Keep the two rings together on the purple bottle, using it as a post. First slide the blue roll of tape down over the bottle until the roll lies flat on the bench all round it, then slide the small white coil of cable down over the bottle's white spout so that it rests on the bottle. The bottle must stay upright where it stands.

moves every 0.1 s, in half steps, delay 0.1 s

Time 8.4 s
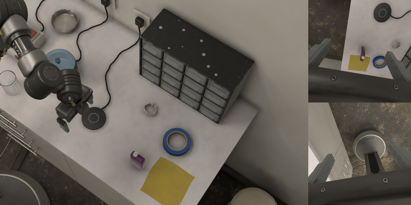C565 R425845287500600500443500418110e357759276 L449826390500600500557500582110e403753436

hold
L503504499496506498500
L510512498491514495494
L524526497482530486500
L540540496472548476495
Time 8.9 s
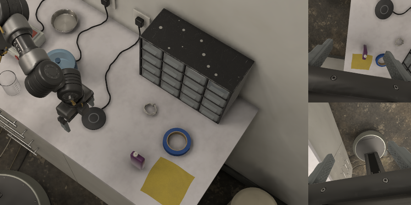C565 R425845287500600500443500418110e357760276 L451829389504600494565502576104e404757441

L552554496465564463500
L560562498463572454494
L561564496470574450500
L559560495478570448500
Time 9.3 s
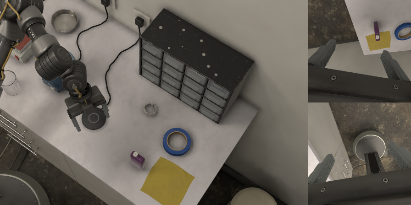C565 R425845288500600500443500418110e357760276 L463841389522590463593492535093e409783463

L557556494485564447493
L558558492492562442500e504612540
L561560496499562438494e487556525
L567566501506564433500
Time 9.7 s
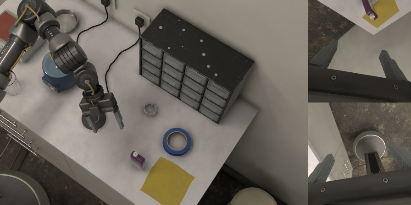C565 R425845288500600500443500418110e357760276 L475853387533575443589455493080e410806472

L571572506513566428493
L578578507523568426500
L580580511530566425493
R501500498 L582582512538564427500
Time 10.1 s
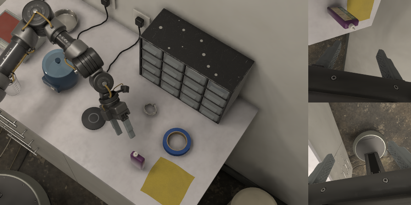C565 R425845288500600500443500418110e357760276 L491869387539565435543424450066e415813472

L582580512542564429494
L579578510543562432500
L580578511545562431493
L581580513546564429500
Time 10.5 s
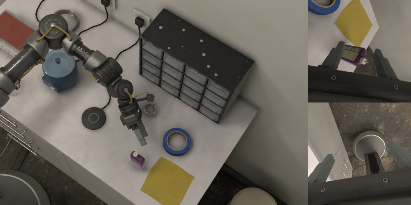C565 R425845287500600500443500418110e357759276 L507885389542564436476439424053e425828466

L579580512544562433495
L573576511543558439500
L565564509540550446500
R498500499 L548546507530538457500
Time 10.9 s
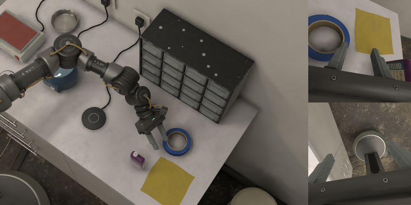C565 R425845287500600500443500418110e357759276 L521899391543564437431478431048e432841458

L530530507519524472500
L515516506510512485500
L505504503505504496497
L501500503501500498497
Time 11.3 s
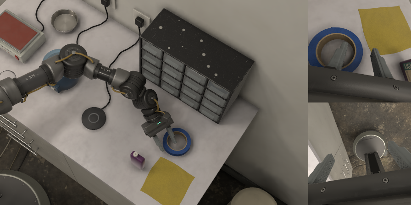C565 R425845287500600500443500418110e357760276 L527905391544564437418500442048e437847451

L499498502500500500497
hold
L500498500
L500500500
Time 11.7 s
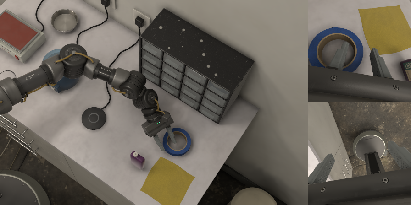C565 R425845287500600500443500418110e357760276 L527905391544564437418500442045e437846452

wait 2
L500512496500500500494
L502526492500500500490
L502532492
L500526496
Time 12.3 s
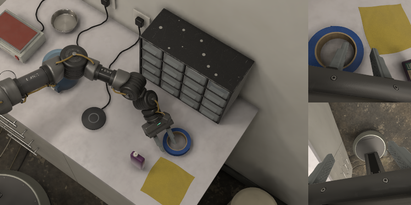C565 R425845287500600500443500418110e357760276 L527909390544564437418500442038e437849450

L500516500
hold
hold
L498498499500500500465
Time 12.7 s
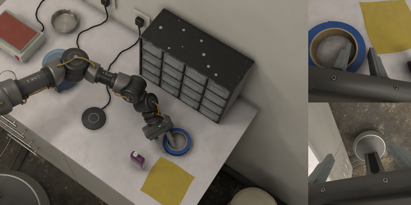C565 R425845287500600500443500418110e357760276 L528912390544564437418500442035e437850449

hold
L501500498
hold
hold
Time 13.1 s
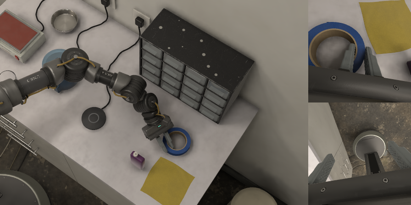C565 R425845287500600500443500418110e357760276 L528911390544564437418500442020e438850449

hold
L500488500
L498470499
L496438498501496498500
L491412495501490498500
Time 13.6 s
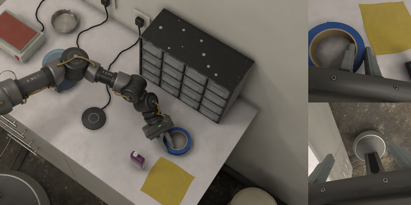C565 R425845287500600500443500418110e357760276 L527908390544564437418500442020e437847451

L484396492500486500500
L474394484500484500500
L461400475500484500500
L448412466500484500500
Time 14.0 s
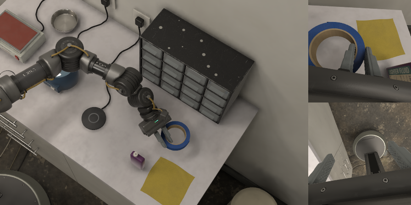C565 R425845287500600500443500418110e357760276 L524887388551564443425500434020e433837458

L431432455500484500500
L419452448500484500500
L411472442498484499500
L409488441500486500500
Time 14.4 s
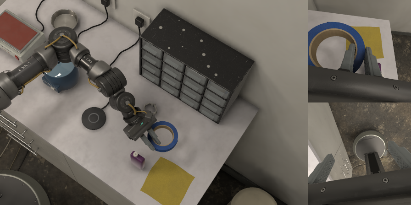C565 R425845287500600500443500418110e357760276 L509874378558564450434500425020e430832461

L413498443500488500500
L423500448500490500500
L442500460
L464500474500496500500
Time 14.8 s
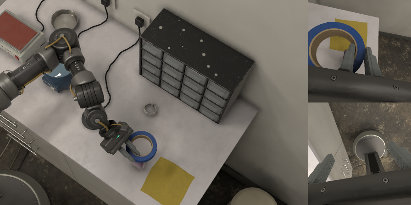C565 R425845287500600500443500418110e357760276 L493874369562564454440500420020e432834459

L482500486
L494500495
hold
hold
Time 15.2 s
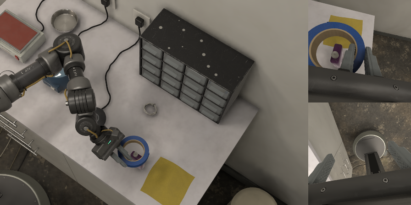C565 R425845287500600500443500418110e357760276 L488873365563564455442500419020e435836456

hold
L504512497
L511530497
L514552496
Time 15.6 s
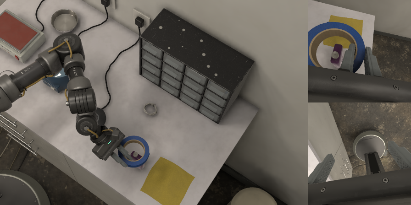C565 R425845287500600500443500418110e357760276 L489875365563564455442500419020e434837456

L515568497500500500500e494514503
L508580497e493516505
L503586499
L498588499
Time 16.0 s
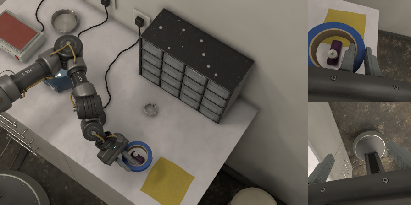C565 R425845287500600500443500418110e357760276 L492890364562564455442500419020e433841457

L498586499
L499574502
L499558502
L497540501
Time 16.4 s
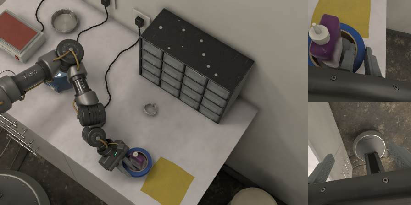C565 R425845287500600500443500418110e357760276 L492907364562564456442500419020e432848456

L498526499500500500510
L498512499500500500508
hold
hold
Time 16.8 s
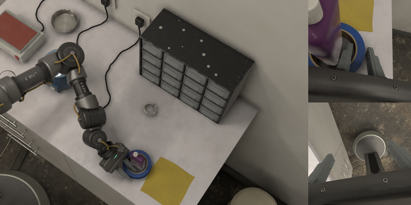C565 R425845287500600500443500418110e357760276 L492912364562564455442500419028e432850456

hold
hold
L494486503
L486472509
L476452516
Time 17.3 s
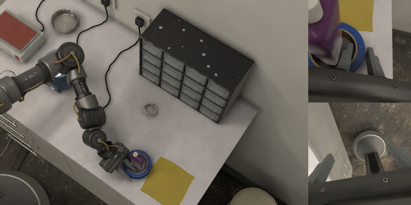C565 R425845287500600500443500418110e357760276 L491910365562564455442500419028e431847457

L465438524
L454426532
L451422537500500500507
L464410542
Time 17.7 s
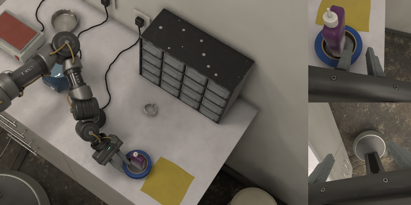C565 R425845287500600500443500418110e357760276 L483897370563564455442500419028e427833464

L487404545500500500517
L511422556
L531448570499500502508
L542490583
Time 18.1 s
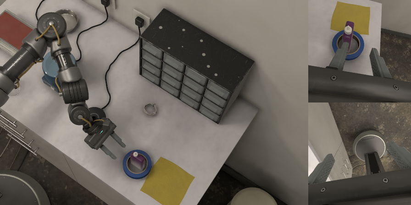C565 R425845287500600500443500418110e357760276 L481881379563564456442500419045e420820469

L546522592500500500508
L547544595
L548552593501500498507
L546556592
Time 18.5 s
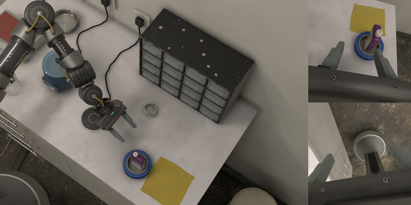C565 R425845287500600500443500418110e357760276 L491885400562564455442500419067e412809473

L545556591500500500508
L545556591
L546556592500500500506
L545554587
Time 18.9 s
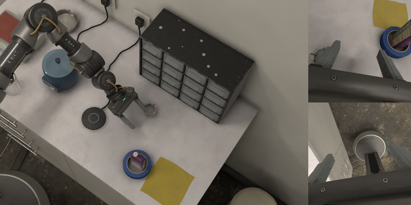C565 R425845287500600500443500418110e357760276 L501897419562564455442500419081e414813472

L539548577
L527536557
L517522536
L510508516
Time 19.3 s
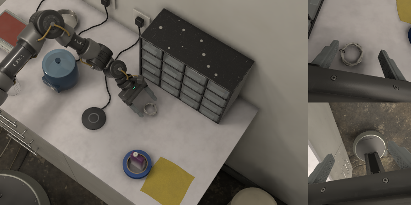C565 R425845288500600500443500418110e357760276 L508906434562564455441500419082e417819471

L502502505500498500503
hold
L498500499
hold
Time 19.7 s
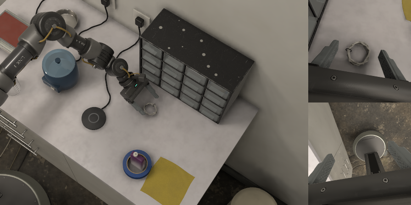C565 R425845287500600500443500418110e357760276 L509906435562564455442500419085e417820471

hold
hold
L502504496501500498497
L503512495501500498487
L504522493
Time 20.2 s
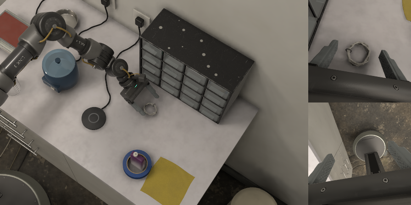C565 R425845287500600500443500418110e357760276 L509907435563564455442500419084e418821471

L504528493
L503524495
L501518498
hold
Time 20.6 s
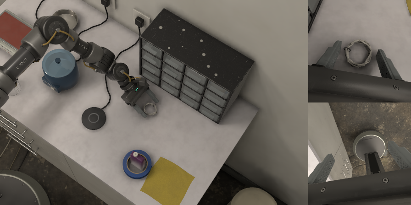C565 R425845287500600500443500418110e357760276 L510913434563564456442500418072e420825470

L498502499
hold
L498500499500500500477
hold
hold
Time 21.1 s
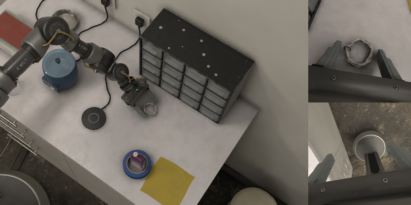C565 R425845287500600500443500418110e357760276 L510913434563564456442500418069e420825470

hold
hold
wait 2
L501498498500500500490
hold
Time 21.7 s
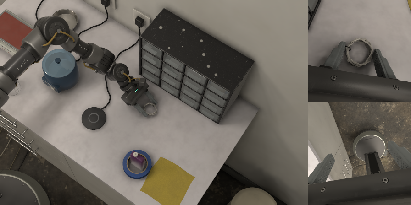C565 R425845287500600500443500418110e357760276 L510913434563564456442500418056e420825470

hold
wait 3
L498486499
L497466496
L494438486
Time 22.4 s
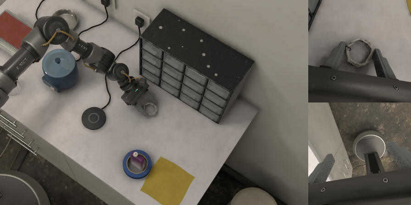C565 R425845287500600500443500418110e357760276 L510910433563564456442500418056e419823470

L490418468
L485406451e470456514
L483404437
L480412426499502502500
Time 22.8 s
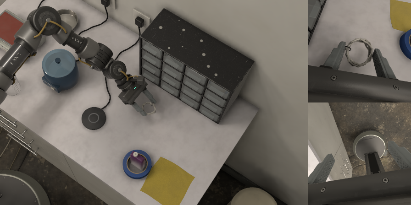C565 R425845287500600500443500418110e357759276 L507892424563564456442500418056e413813473

L476426417
L472436406
L472446399
L470462394
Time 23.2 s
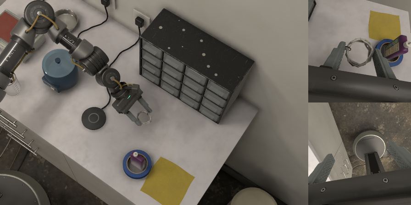C565 R425845287500600500443500418110e357759276 L502878405562564455442500419056e412811473

L469476391500500500500
L470488394
L473496405
L481500429
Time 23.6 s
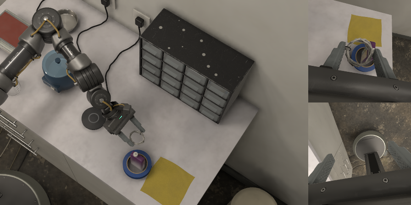C565 R425845287500600500443500418110e357759276 L496875384562564455442500419056e421821468

L488498455
L493498478
hold
L498500499
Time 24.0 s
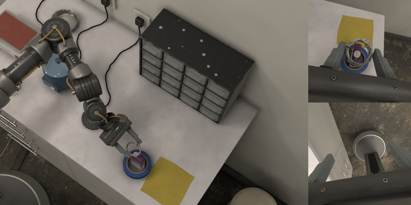C565 R425845287500600500443500418110e357759276 L494875378562564455442500419056e425827465

hold
hold
L504508497
L508518493
L512528490
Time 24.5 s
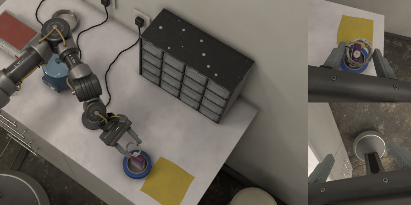C565 R425845287500600500443500418110e357759276 L494875377562564455442500419056e425827465

L512534490
L507534495
L502532496
L500524500
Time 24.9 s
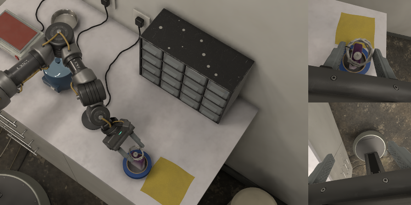C565 R425845287500600500443500418110e357759276 L497883376562564455442500419056e427831464

L499516502500500500514
hold
L498502499
hold
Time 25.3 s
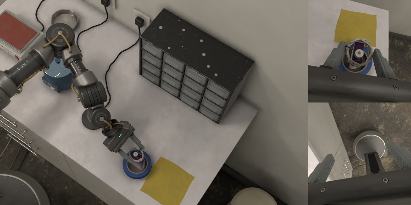C565 R425845287500600500443500418110e357759276 L497886376562564455442500419065e427832464

hold
hold
L495488504
L488474510
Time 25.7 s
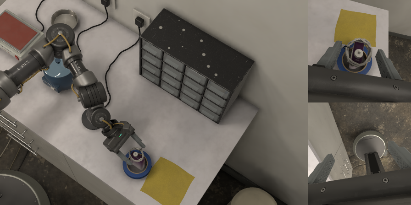C565 R425845287500600500443500418110e357759276 L496885376562564455442500419070e427831464

L476452516
L466436523
L461424527
L459426526
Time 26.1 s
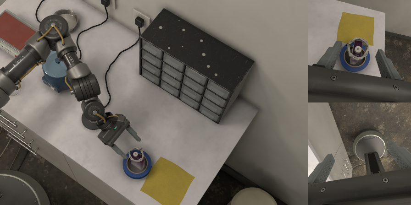C565 R425845287500600500443500418110e357759276 L491875380562564455442500419070e423824467

L468444522
L481464515
L492484507
hold
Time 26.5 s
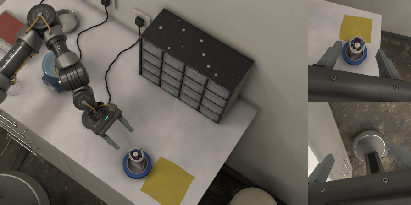C565 R425845287500600500443500418110e357759276 L485864384562564455442500419070e416813471

hold
hold
hold
hold
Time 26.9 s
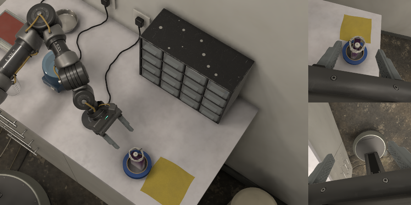C565 R425845287500600500443500418110e357759276 L485865384562564455442500419070e416813471

hold
hold
hold
hold
